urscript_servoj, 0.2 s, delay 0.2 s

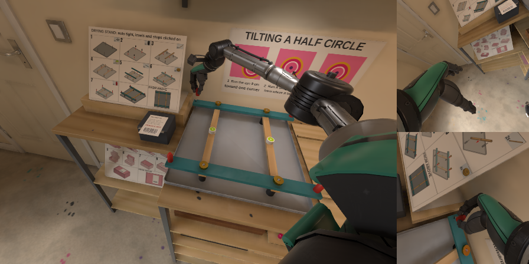R joints 83 53 -73 59 77 -57 6, 665 -419 136, -1 0 -100, 100 1 -1, 10, tips 14 34 124, 24 57 125, 6 60 125, -10 43 56, -22 42 51. L joints 57 105 -44 130 98 -54 9, 398 323 218, 0 -1 -100, -93 37 0, 96, tips 15 12 123, 21 -106 124, 4 -106 125, -13 -107 122, -28 -104 102. Torso joints 281. Base. Head -33 38. Camera 110 -47 492, 61 -43 -67, -54 -84 5
servoj([1.4533, 0.9164, -1.2678, 1.0297, 1.3360, -0.9890, 0.1010]) # right
rq_move(229) # right
set_thumb([0.014, 0.034, 0.124]) # right
set_index([0.024, 0.057, 0.125]) # right
set_middle([0.006, 0.060, 0.125]) # right
set_ring([-0.010, 0.043, 0.056]) # right
set_little([-0.022, 0.042, 0.051]) # right
servoj([0.9923, 1.8275, -0.7703, 2.2613, 1.7051, -0.9447, 0.1537]) # left
rq_move(0) # left
set_thumb([0.015, 0.012, 0.123]) # left
set_index([0.021, -0.106, 0.124]) # left
set_middle([0.004, -0.106, 0.125]) # left
set_ring([-0.013, -0.107, 0.122]) # left
set_little([-0.028, -0.104, 0.102]) # left
set_torso([0.281])
set_base([0.000, 0.000, 0.0000])
set_head([-0.5739, 0.6634])

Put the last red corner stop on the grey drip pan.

servoj([1.4301, 0.8546, -1.2838, 0.9514, 1.2679, -0.9385, 0.1900]) # right
rq_move(255) # right
set_thumb([0.015, 0.041, 0.122]) # right
set_index([0.023, 0.055, 0.124]) # right
set_middle([0.006, 0.055, 0.122]) # right
set_ring([-0.011, 0.042, 0.056]) # right
set_little([-0.021, 0.041, 0.051]) # right
servoj([0.9927, 1.8281, -0.7708, 2.2609, 1.7068, -0.9443, 0.1525]) # left
set_base([0.000, 0.000, 0.0005])
